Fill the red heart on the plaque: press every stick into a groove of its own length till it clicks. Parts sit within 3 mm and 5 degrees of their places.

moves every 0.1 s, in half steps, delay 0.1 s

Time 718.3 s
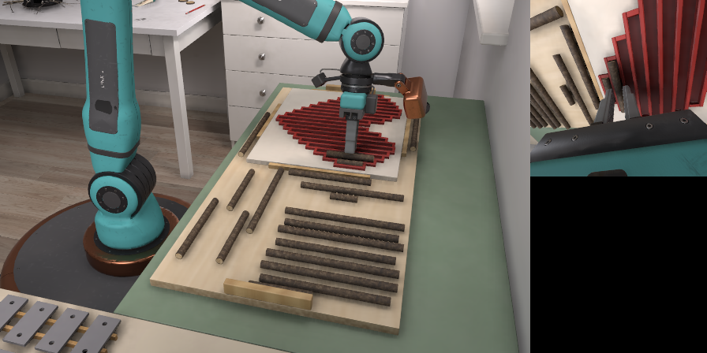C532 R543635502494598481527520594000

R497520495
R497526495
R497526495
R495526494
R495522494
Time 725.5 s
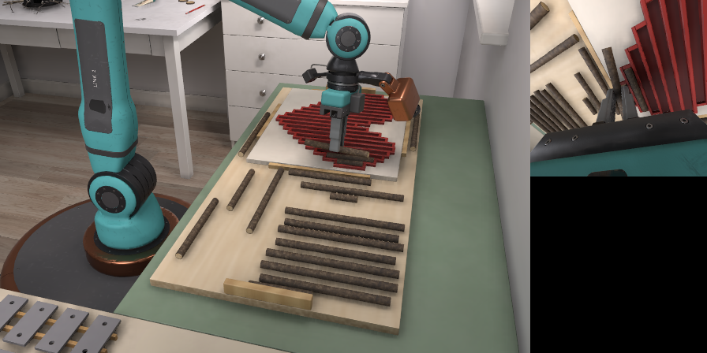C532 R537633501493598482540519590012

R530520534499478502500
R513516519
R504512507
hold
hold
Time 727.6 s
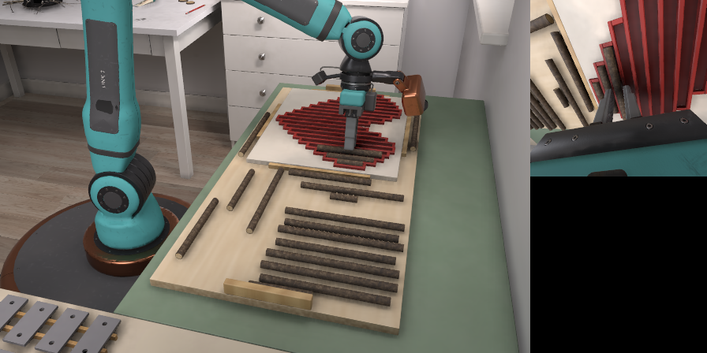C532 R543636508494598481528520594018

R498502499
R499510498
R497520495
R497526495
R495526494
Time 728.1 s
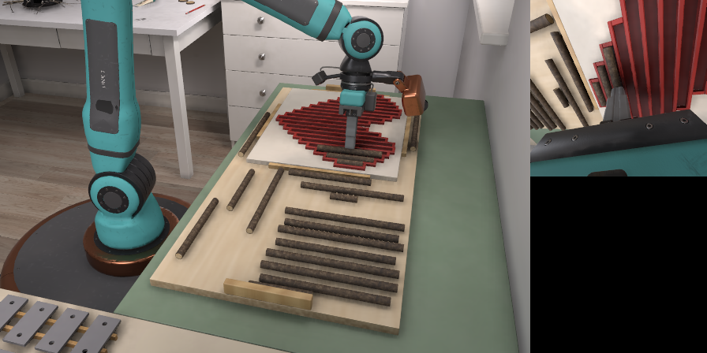C532 R543637507494598481528520594000

R495526494
R500500500500500500510
R499498502500500500505
hold
hold
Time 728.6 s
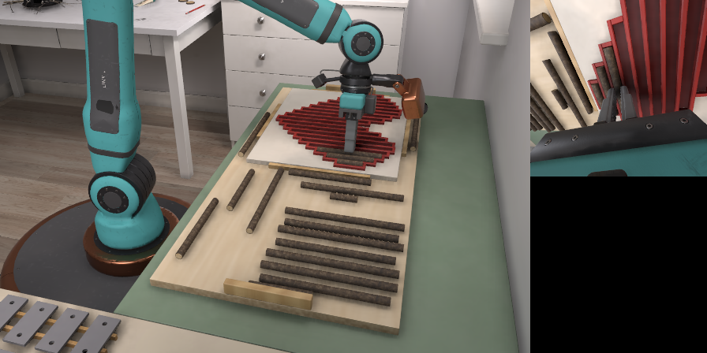C532 R543638507494598481528520594000

R498498499
hold
R496494499
R495490496500498500500
R483482489502490501500
R470474476502482501522
R444470456504468501500
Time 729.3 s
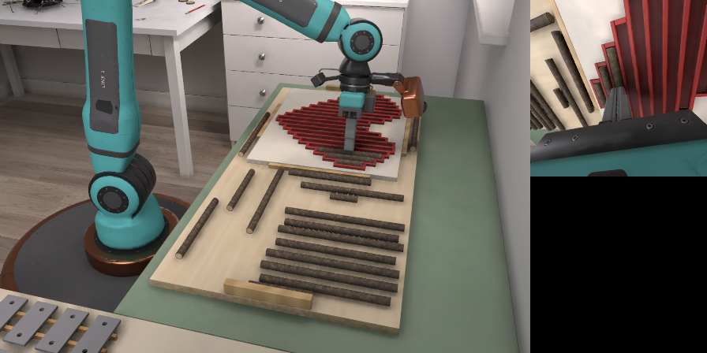C532 R541636506495598481524520595000

R422470439506456502500
R402476423507444504500
R390484413507438504500
R383492409507434504500
R379496408507432504500
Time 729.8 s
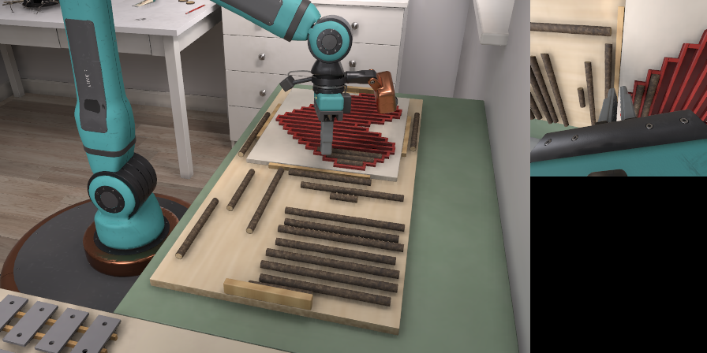C532 R524632492499599485490515598022

R378498405507430504500
R378498405507428506500
R378498405507428506500
R378498405508430507500
R376498407508430507500
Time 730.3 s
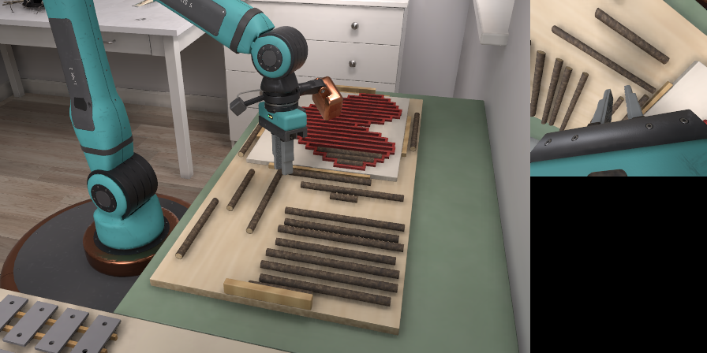C532 R501632474502600490446509583022

R376498405508430507500
R376500405507430506500
R376504405507430506500
R385508411507434506500
R394514420507440506500
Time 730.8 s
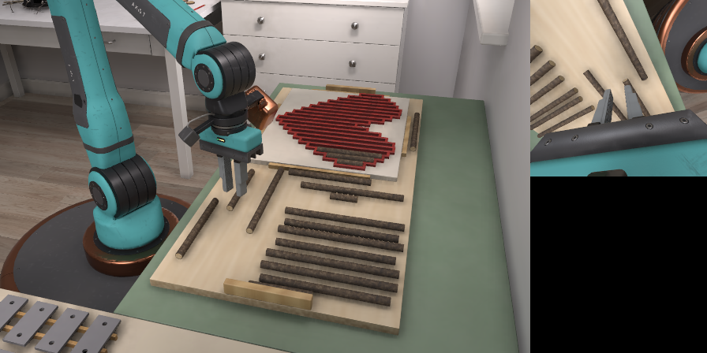C532 R480633458502600496416504554022

R415518435505452506500
R435522451503466503500
R459520469501478502500
R477516485
R490512493
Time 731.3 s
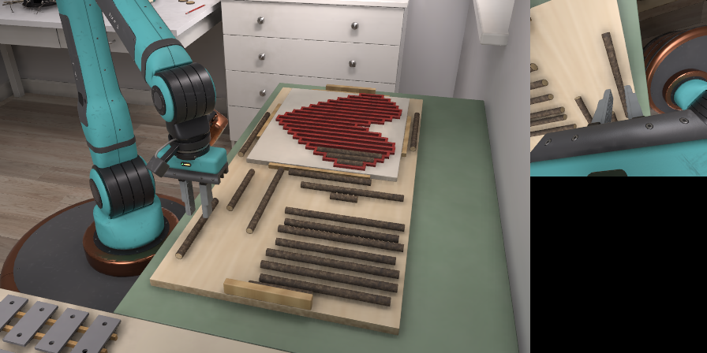C532 R466637447501600500404501529022

hold
hold
hold
hold
R499508502
R499516502
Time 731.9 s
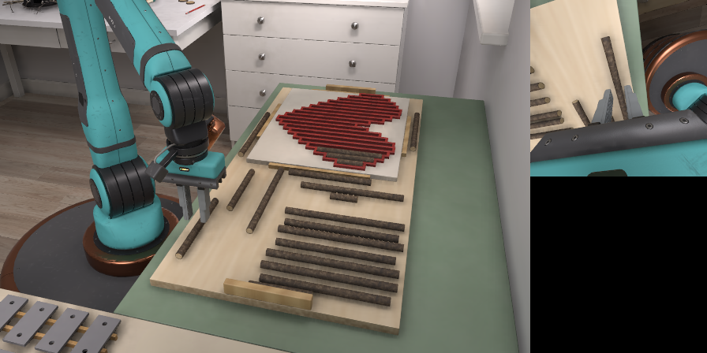C532 R465638446500600500404501528022

R499524502
R499524502
R499518502
R499512502
R498506501
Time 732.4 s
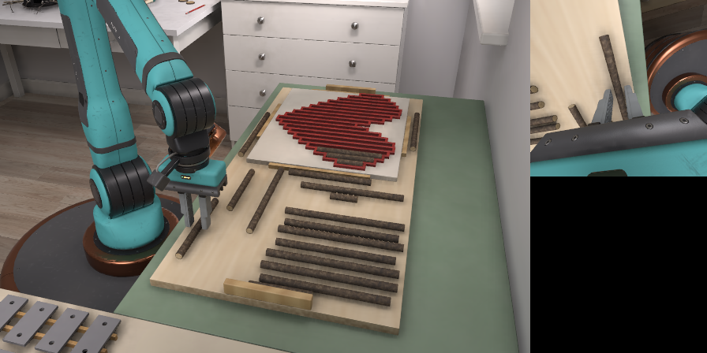C532 R466642447500600500404500528022

R498504501
hold
hold
R498498501500500500478
hold
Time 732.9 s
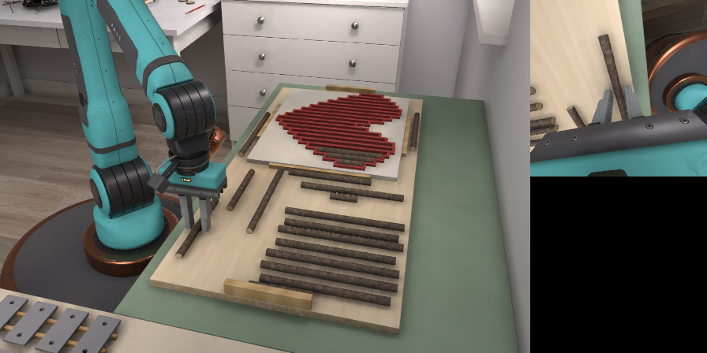C532 R466643447500600500404500528013

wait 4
R499488502
R501478502
R506462508500504500500
R516450515498510499500
R535444531498520499500
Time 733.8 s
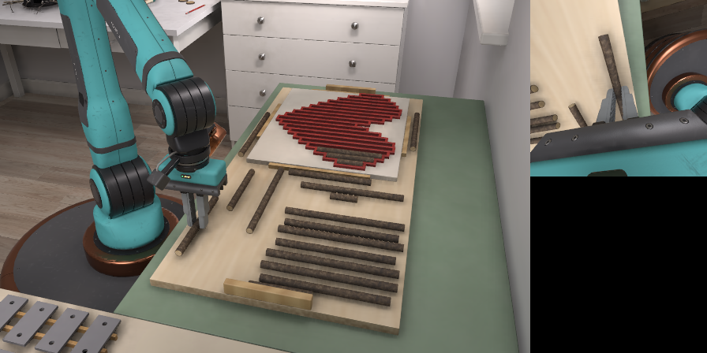C532 R466641447500600500404500528012

R555444548496532499500
R576458568495544496500
R592470582493554496500
R602484591493560494500
R609492597493564494500
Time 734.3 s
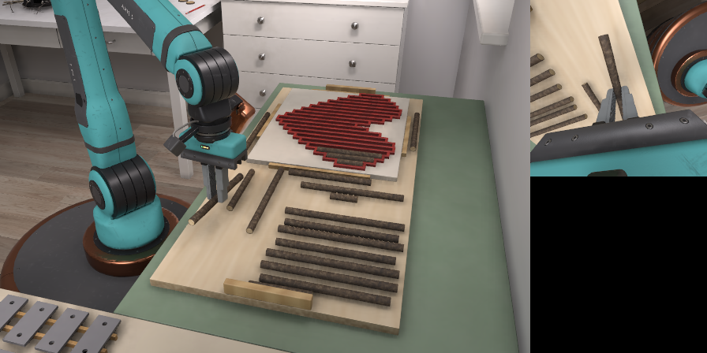C532 R478632457500600496414502552012

R611496598494566492500
R610498600492566493500
R611498598492566493500
R612500600492564493500
R612498600492564491500
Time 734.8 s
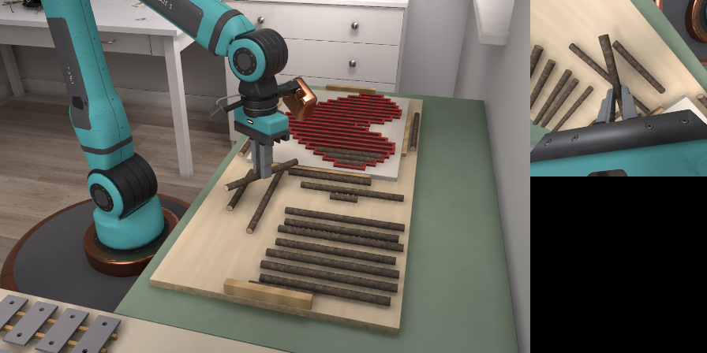C532 R500631475500599490444508583012

R612498600494564492500
R610498600493566494500
R610500600493566494500
R611502598492566493500
R608504599492566493500
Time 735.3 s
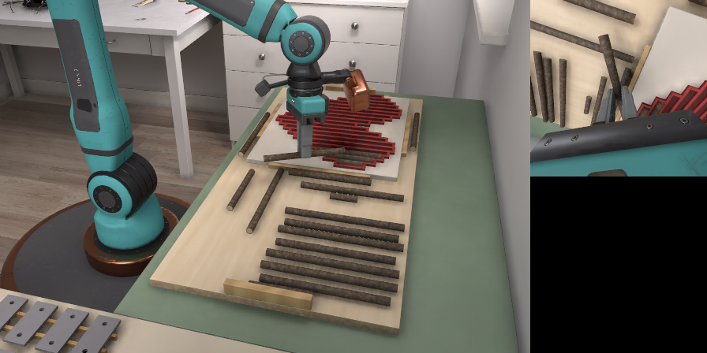C532 R521631494498599485485515598012

R602508593493562494500
R592514584495554496500
R572518565495544496500
R552520549497532497500
R531518530
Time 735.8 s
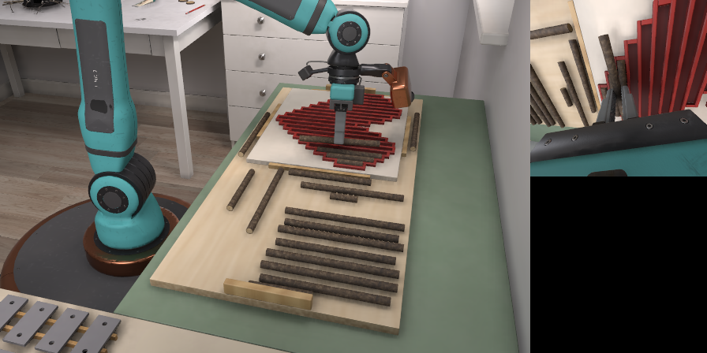C532 R539634510495598481522520596012

R516516517499510498500
hold
R501506502
hold
hold
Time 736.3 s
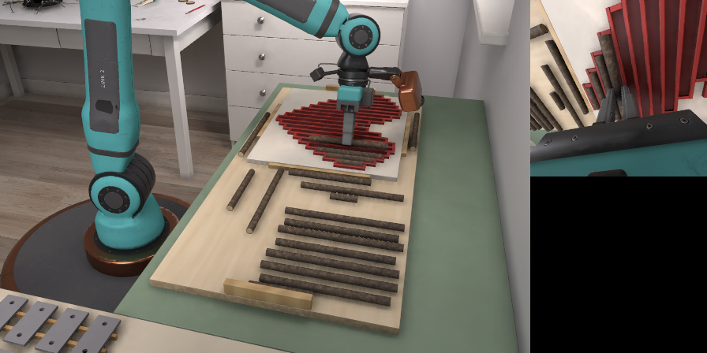C532 R542636513495598481528520594012

hold
hold
R498506501
R496512501
R496514501
R498512499
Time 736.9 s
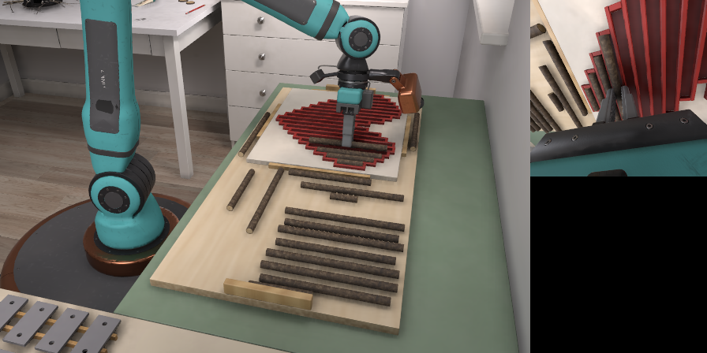C532 R542638513494598481528520594012

R498506499
R500502500500500500510
R498500501500500500506
hold
hold
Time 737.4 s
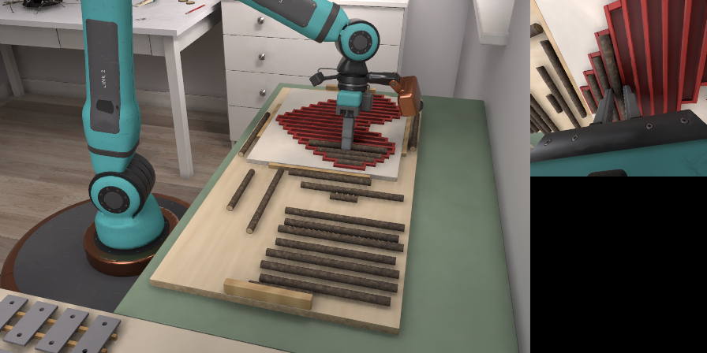C532 R542639513494598480528520594019

R498498501
R499486504
R500474506
R500470506
R501476504
hold
R498496499500500500482
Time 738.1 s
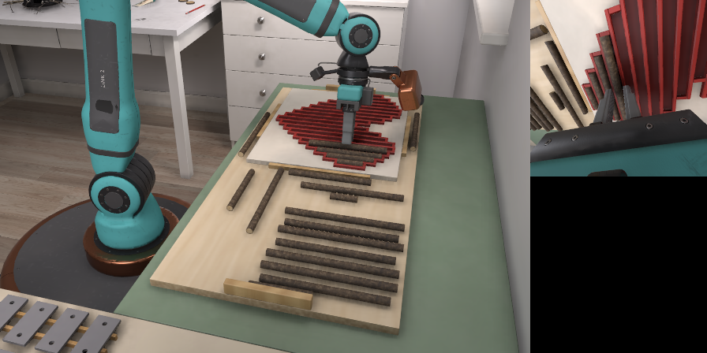C532 R542635513494598481528520594018

R498504499
R497512497
R497520497
R495526494
R497526495
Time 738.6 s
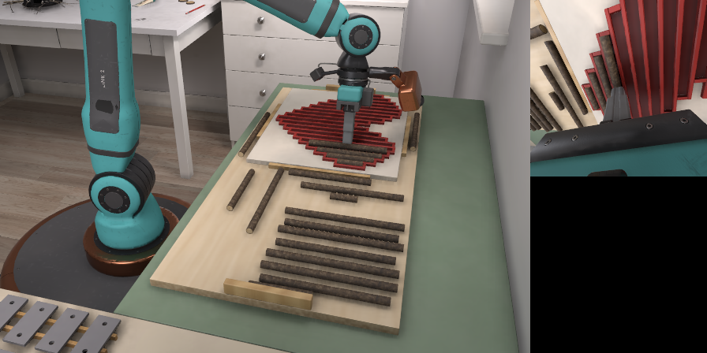C532 R542637513494598481528520594000

R497524495
R497520495
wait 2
R497514495
R497506495
R496492493
R495480488502500501522
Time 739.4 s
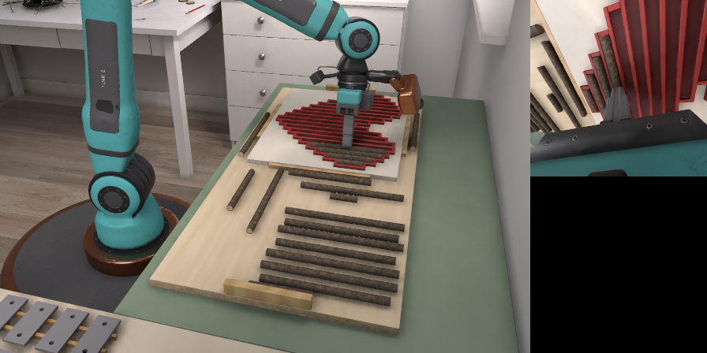C532 R542638513494598481528520594000

R492468471
R489460453502500499500
R483466424505500497500
R478478398507500498500
R476488376507500498500
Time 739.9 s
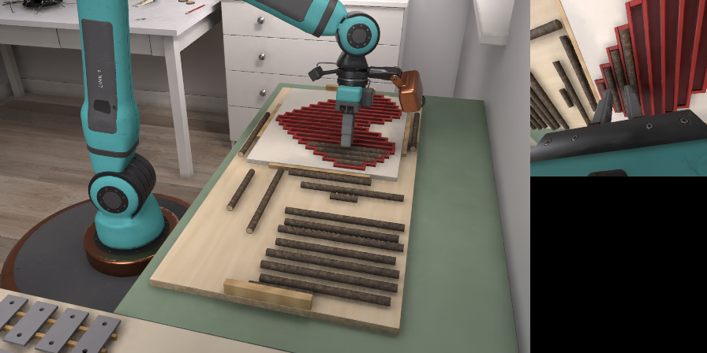C532 R540633503495598483528517594022

R472494362507500496500
R472496356507500496500
R469496351509500497500
R471496352509500497500
R470498349509500498500
